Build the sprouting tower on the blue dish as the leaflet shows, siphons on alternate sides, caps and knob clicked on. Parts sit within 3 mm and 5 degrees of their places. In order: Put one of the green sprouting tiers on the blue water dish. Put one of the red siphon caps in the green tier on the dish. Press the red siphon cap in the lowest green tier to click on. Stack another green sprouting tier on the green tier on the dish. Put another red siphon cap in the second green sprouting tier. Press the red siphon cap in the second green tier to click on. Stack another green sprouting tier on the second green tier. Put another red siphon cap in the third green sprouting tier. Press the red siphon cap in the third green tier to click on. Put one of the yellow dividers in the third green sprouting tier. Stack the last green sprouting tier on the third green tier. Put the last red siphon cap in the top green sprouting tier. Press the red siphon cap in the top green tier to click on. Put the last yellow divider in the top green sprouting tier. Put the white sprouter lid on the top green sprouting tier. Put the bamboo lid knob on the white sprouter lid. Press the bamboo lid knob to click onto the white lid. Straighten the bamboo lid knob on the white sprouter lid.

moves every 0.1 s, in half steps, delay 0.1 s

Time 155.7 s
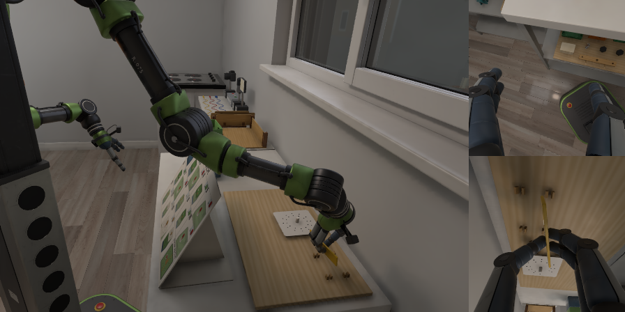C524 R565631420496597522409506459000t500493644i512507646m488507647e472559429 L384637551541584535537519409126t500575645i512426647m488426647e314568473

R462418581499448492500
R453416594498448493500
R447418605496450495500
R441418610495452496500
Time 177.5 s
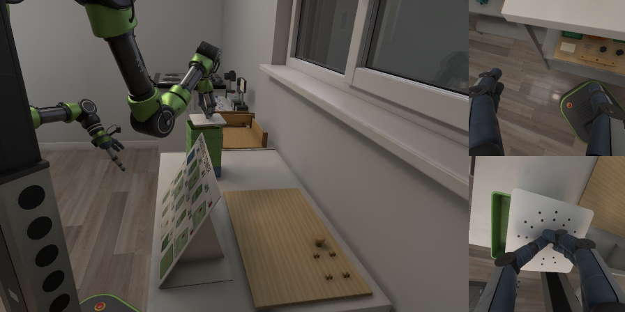C524 R476585551518598491557482420000t500494644i512502644m488514646e440568475 L383637551542584535537519409126t500575645i512426647m488426647e314568473

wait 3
R500498497
hold
hold
R493502512498498499500
R484506528
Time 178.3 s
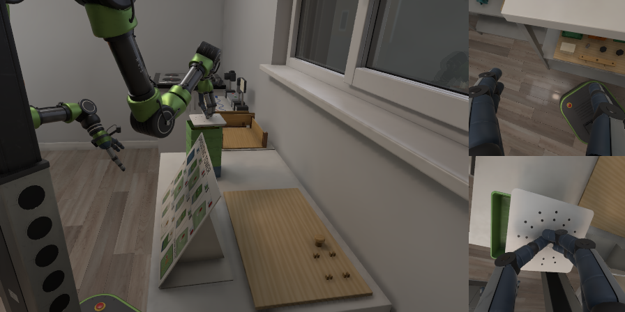C524 R476585551518598491557482420000t500494644i512502644m488514646e440568475 L383637551542584535537519409126t500575645i512426647m488426647e314568473

R477512541498496499500
R477518545498496499500
R481526536
R486530522
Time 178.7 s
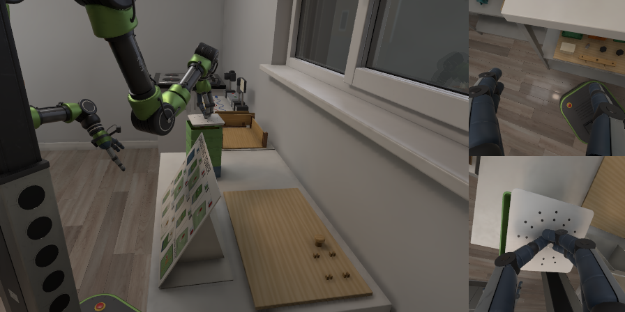C524 R473587557518598490558481421000t500494644i512502644m488514646e440567478 L383637551542584535537519409126t500575645i512426647m488426647e314568473

R491528508500498500500
R496522499
R498516496
R499510494
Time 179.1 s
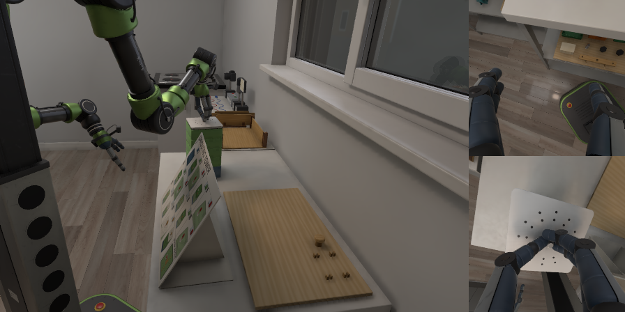C524 R472591560519598490559480422000t500494644i512502644m488514646e439567479 L383637551542584535537519409126t500575645i512426647m488426647e314568473

hold
hold
hold
hold
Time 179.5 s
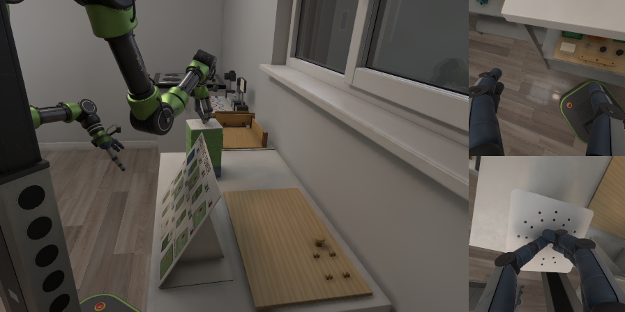C524 R472593559519598490559481422000t500493644i512502644m488514646e439567478 L383637551542584535537519409126t500575645i512426647m488426647e314568473

Rt500505498i500498499m500492497
Rt500501500i500499500m500499500
Rt500498500i500502500m500501500
Rt500497500i500503500m500503500
R500500497t500496500i500504500m500504500
Rt500490500i500511501m500508500
Rt500485501i500514502m500508500
Rt500484501i500513502m500504500
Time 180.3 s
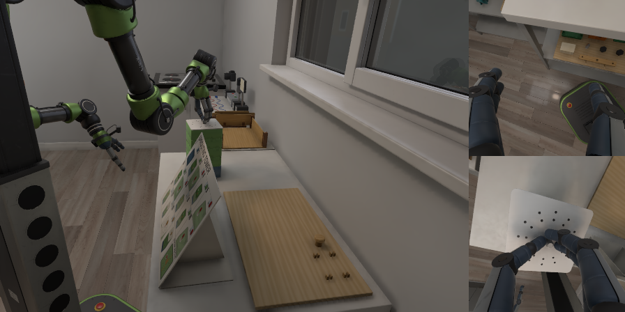C524 R472593559519598490559481422006t500489644i512507644m488519647e439567478 L383637551542584535537519409126t500575645i512426647m488426647e314568473

Rt500485502m500499500
Rt500488502i500505501
R498490499t500490502
R498470499
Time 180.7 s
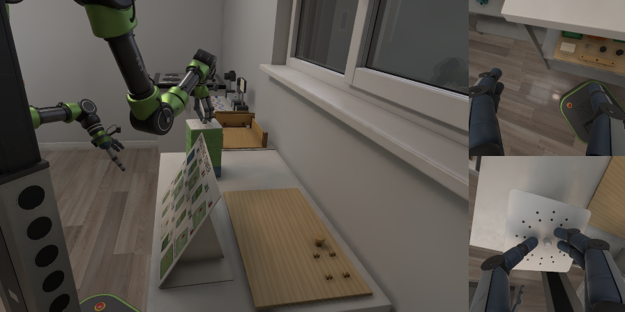C524 R472592559519598490559481422026t500478644i512519646m488522647e439567478 L383637551542584535537519409126t500575645i512426647m488426647e314568473

R504452491507504500500
R515444479521510498500t500502501
R532448457534518498500t500502500i500505500m500504500
R554458430541522498500t500503500
